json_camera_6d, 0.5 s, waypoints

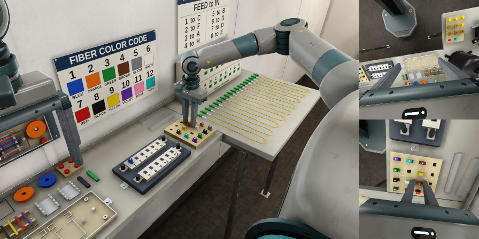R 40 12 1031, 0 83 56, -77 -36 53, 27. L -231 98 404, 0 83 56, -65 43 -63, 128. Base. Camera 627, 0 -83 -56
{"right": {"position": [0.040, 0.012, 1.031], "rotation": [-0.639, 0.430, -0.638, -0.769, -0.360, 0.528], "gripper": 0.027}, "left": {"position": [-0.231, 0.098, 0.404], "rotation": [0.757, 0.369, -0.539, -0.654, 0.426, -0.625], "gripper": 0.128}, "base": [0.000, 0.000, 0.000]}

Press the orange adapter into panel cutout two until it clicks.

{"right": {"position": [0.040, 0.013, 1.031], "rotation": [-0.639, 0.430, -0.637, -0.769, -0.361, 0.528], "gripper": 0.001}, "left": {"position": [-0.231, 0.099, 0.404], "rotation": [0.757, 0.370, -0.539, -0.654, 0.426, -0.625], "gripper": 0.128}, "base": [0.000, 0.000, 0.000]}
